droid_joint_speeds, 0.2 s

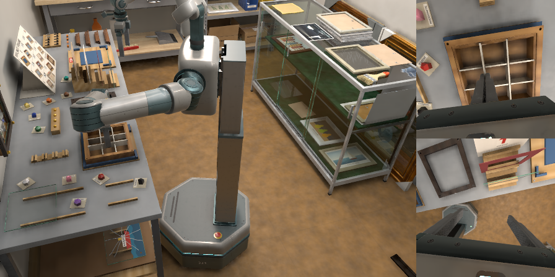R joints -22 134 23 119 124 -67 39, 482 -361 254, 0 0 -100, 0 -100 0, 128. L joints 106 45 -119 131 86 -69 105, 455 212 48, 0 0 -100, 35 -94 0, 3. Torso joints 723. Base. Camera -65 1553 1190, 3 -78 -63, -100 -5 2

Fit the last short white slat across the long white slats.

[0.00, 0.00, 0.00, 0.00, 0.00, 0.00, 0.00, 0.00, -0.05, 0.00, -0.02, -0.01, -0.06, 0.02, 0.02, 1.00, 0.000, 0.000, 0.000, 0.00]
